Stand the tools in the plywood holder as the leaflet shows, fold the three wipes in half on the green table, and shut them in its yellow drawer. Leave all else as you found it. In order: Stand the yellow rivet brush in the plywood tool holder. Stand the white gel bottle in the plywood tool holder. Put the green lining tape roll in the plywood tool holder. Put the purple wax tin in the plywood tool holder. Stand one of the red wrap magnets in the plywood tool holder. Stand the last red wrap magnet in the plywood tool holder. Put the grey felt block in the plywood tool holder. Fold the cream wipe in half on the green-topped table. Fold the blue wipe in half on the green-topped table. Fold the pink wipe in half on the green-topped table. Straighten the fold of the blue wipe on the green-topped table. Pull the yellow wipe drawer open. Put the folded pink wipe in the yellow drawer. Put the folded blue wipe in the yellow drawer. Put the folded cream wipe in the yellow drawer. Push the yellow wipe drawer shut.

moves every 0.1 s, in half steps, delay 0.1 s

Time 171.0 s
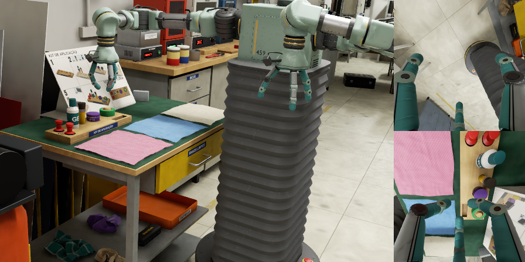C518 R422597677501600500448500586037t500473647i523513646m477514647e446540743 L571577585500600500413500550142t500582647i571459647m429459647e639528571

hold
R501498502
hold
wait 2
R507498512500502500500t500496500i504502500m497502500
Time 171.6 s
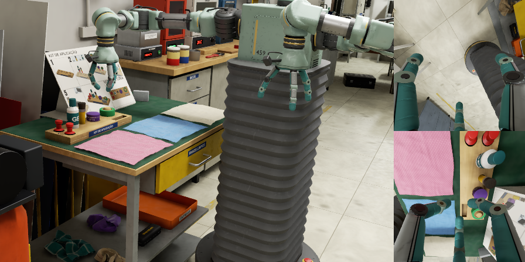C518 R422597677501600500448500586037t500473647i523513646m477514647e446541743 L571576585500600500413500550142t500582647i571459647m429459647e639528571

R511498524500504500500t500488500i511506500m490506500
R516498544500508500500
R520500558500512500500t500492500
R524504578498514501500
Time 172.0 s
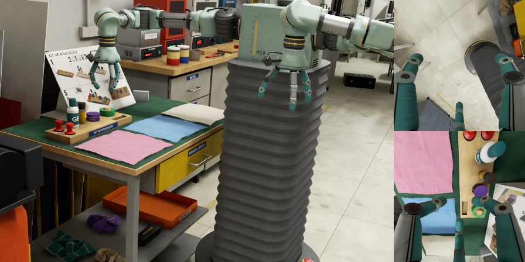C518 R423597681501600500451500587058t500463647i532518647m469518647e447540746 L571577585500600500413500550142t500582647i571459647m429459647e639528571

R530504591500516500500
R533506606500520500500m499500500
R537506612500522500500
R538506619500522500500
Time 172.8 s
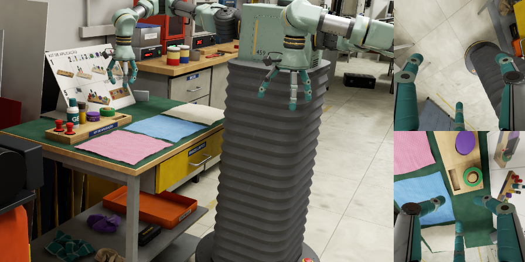C518 R434601719500600500473500596062t500461647i534519647m466519647e467522778 L571576585500600500413500550142t500582647i571459647m429459647e639528571

R537506620500522500500e583464568
R537506620500522500500e585472564
R537506620500522500500e588478560
R538508619500522500500e586482552
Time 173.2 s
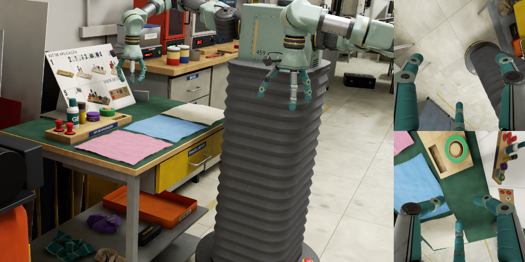C518 R439602736500600500484500599062t500461647i534519647m466519647e478517787 L571576585500600500413500550142t500582647i571459647m429459647e639528571

R539508620500522500500e584486546
R538508619500522500500e584486542
R537506620500522500500e584488537
R532508620e575492530
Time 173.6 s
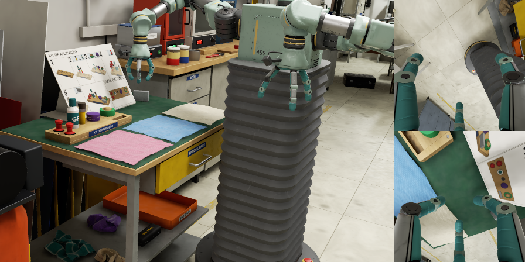C518 R445604756500600499497501600062t500461647i534519647m466519647e493514795 L571576585500600500413500550142t500582647i571459647m429459647e639528571

R526510621e565498525
R513514622e550504519
R497518622e531512514
R484522620e512520509
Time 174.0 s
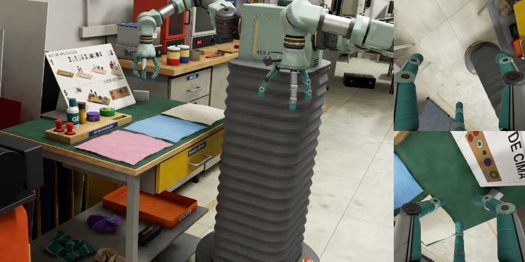C518 R448606776500600499502501600062t500461647i534519647m466519647e505514800 L571576585500600500413500550142t500582647i571459647m429459647e639528571

R476526618e499526505
R472532615e489538504
R472540608
R479558584
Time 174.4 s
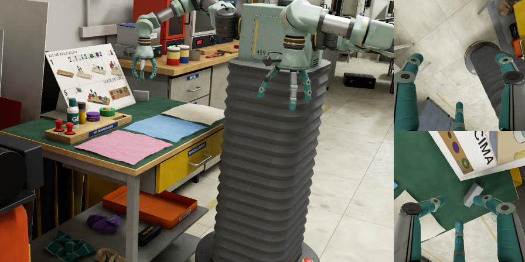C518 R444611796500600499502501600062t500461647i534519647m466519647e506518801 L571577585500600500413500550142t500582647i571459647m429459647e639528571

R489574557
R495580528
R498574513
R499560503
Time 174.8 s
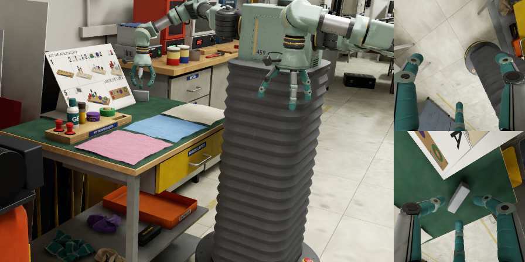C518 R441623805500600499502501600062t500461647i534519647m466519647e502528802 L571576585500600500413500550142t500582647i571459647m429459647e639528571

R503544501
R503526501
R503510501
hold
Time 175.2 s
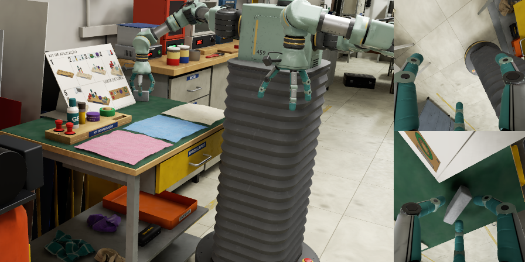C518 R441631805500600500502500600062t500461647i534519647m466519647e500533801 L571576585500600500413500550142t500582647i571459647m429459647e639528571

hold
Rt500505500i496498500m504498500
Rm505497500
Rt500505500i496498500
Rt500505500i496498500m505497500
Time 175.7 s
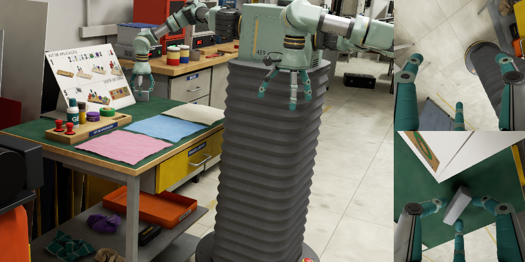C518 R441631805500600500501500600053t500466647i531518646m470517647e500534801 L571576585500600500413500550142t500582647i571459647m429459647e639528571

Rt500505500i496498500m505497500
Rt500505500i496498500m505497500
Rt500505500i496498500m505497500
Rt500505500i496498500m505497500
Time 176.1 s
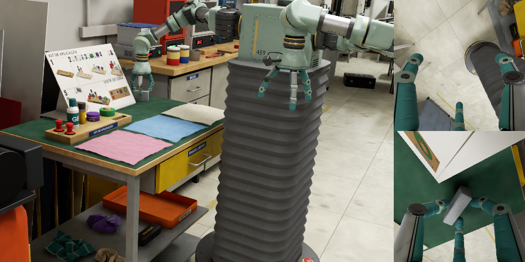C518 R441631805500600500502500600043t500471647i527516646m475514647e500534801 L571576585500600500413500550142t500582647i571459647m429459647e639528571

Rt500505500i496498500m505497500
Rt500505500i496497500m505497500
Rt500505500i496497500m505497500
Rt500500499i496497500m501500500
